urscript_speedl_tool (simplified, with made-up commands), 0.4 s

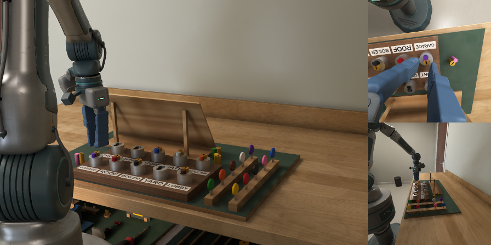R -249 405 1166, 1 100 0, -60 0 80, 25. Camera 498, -1 30 95, 100 5 0

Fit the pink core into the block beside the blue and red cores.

speedl(in_tool([0.034, 0.130, 0.014, -0.01, 0.00, 0.64]), a=5)
rq_move(185)
